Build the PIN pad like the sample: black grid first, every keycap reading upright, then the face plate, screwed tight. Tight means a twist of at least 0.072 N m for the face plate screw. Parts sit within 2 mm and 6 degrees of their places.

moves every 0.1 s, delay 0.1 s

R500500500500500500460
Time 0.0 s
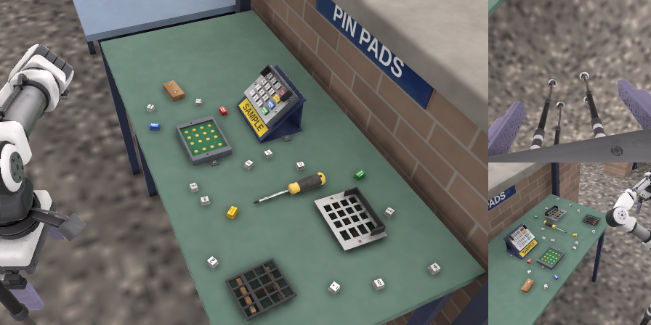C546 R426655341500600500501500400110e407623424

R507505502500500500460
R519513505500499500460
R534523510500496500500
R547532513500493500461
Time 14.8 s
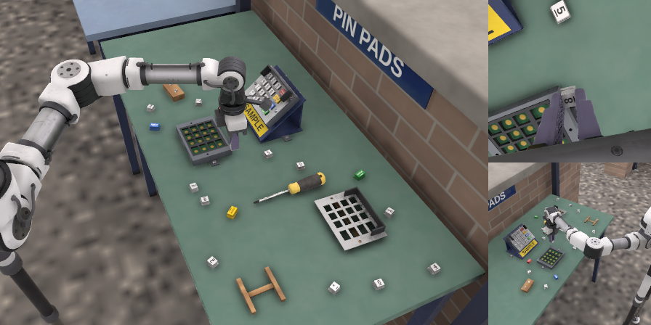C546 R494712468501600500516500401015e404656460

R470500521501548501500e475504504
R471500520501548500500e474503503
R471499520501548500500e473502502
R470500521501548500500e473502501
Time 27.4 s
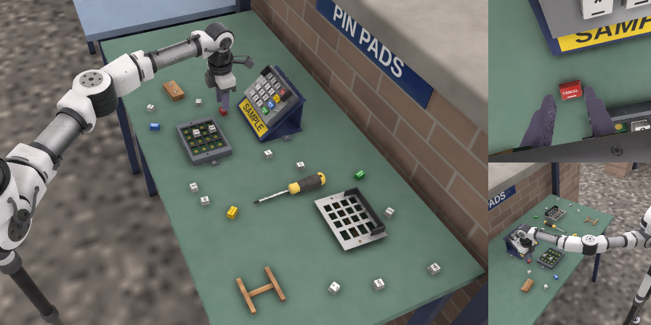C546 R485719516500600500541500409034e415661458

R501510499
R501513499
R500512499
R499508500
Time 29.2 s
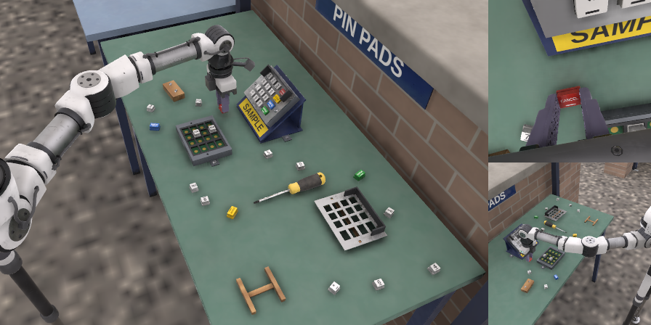C546 R486719513500600500543500410025e414662459

R498482443499502500500e466483507
R499492434e466489505
R499498433498502501500e475494503
R498503444e484499502
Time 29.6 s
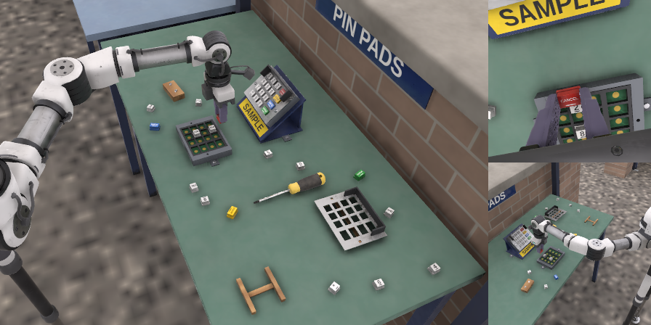C546 R485712491501600501541501409025e400655461

R499507460e490501501
R499509478499500500500e495503501
Re497500500
R501502498
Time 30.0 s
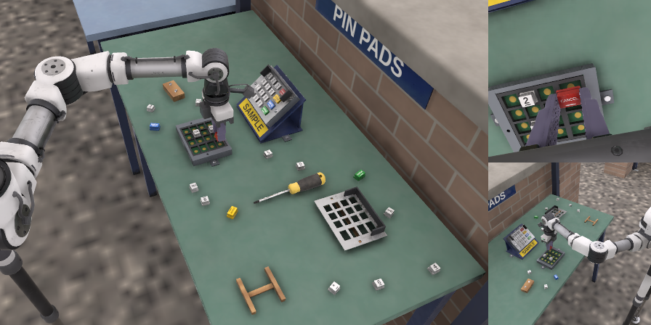C546 R484714477500600500540500408025e395655462

hold
hold
R500506500
R501511501
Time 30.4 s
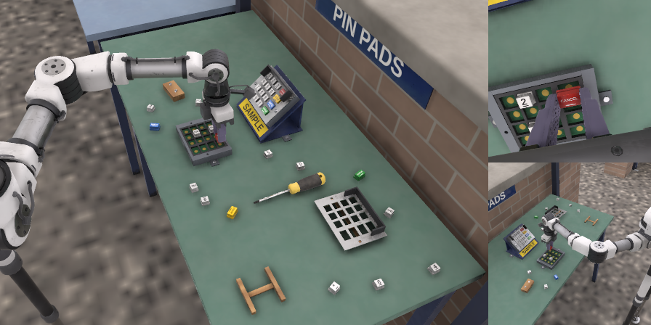C546 R485715477500600500540500408025e395655462

R501514501
R501511500
R500507500
hold
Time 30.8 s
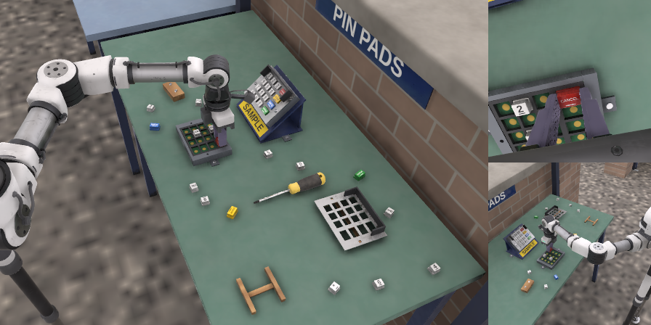C546 R485719477500600500540500408025e396657462

hold
hold
R500500500500499500510
R500500500500499500506
hold
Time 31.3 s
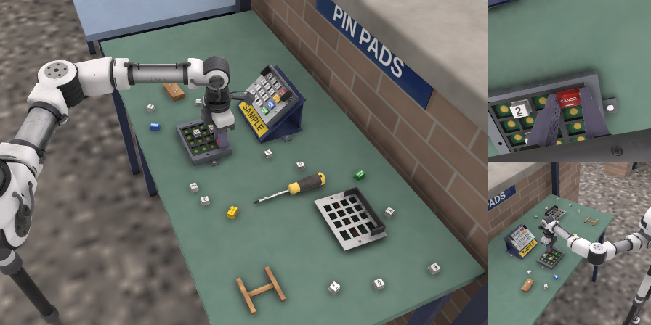C546 R485720477500600500540500409025e396658462

hold
hold
hold
R499497500
